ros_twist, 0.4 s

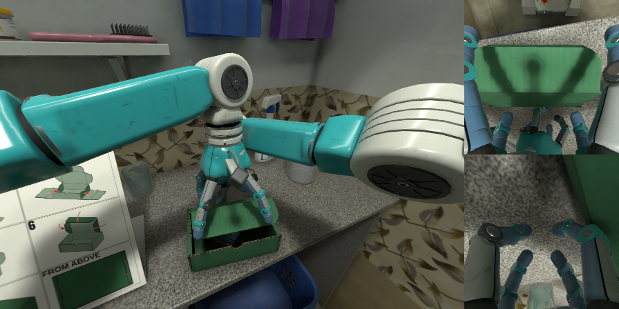R 549 -43 47, 11 23 -97, -33 93 18, 35, tips 0 -24 123, 24 0 124, 0 24 123, -24 0 124. L 402 -60 154, -12 -1 -99, -72 69 8, 126, tips 0 82 118, 81 0 118, 0 -63 123, -63 0 124. Base. Head -12 30. Camera 165 -19 401, 85 -18 -50, -21 -98 0

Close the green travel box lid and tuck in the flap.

right_twist: {linear: {x: 0.000, y: 0.000, z: 0.000}, angular: {x: 0.00, y: 0.00, z: 0.00}}
right_gripper: {position: 0.034}
right_thumb: {thumb_x: 0.000, thumb_y: 0.000, thumb_z: 0.000}
right_index: {index_x: 0.000, index_y: 0.000, index_z: 0.000}
right_middle: {middle_x: 0.000, middle_y: 0.000, middle_z: 0.000}
right_ring: {ring_x: 0.000, ring_y: 0.000, ring_z: 0.000}
left_twist: {linear: {x: 0.002, y: 0.000, z: 0.008}, angular: {x: -0.01, y: 0.08, z: 0.00}}
left_gripper: {position: 0.126}
left_thumb: {thumb_x: 0.000, thumb_y: 0.000, thumb_z: 0.000}
left_index: {index_x: 0.000, index_y: 0.000, index_z: 0.000}
left_middle: {middle_x: 0.000, middle_y: 0.000, middle_z: 0.000}
left_ring: {ring_x: 0.000, ring_y: 0.000, ring_z: 0.000}
cmd_vel: {linear: {x: 0.000, y: 0.000}, angular: {z: 0.000}}
head: {pan: 0.00, tilt: 0.00}
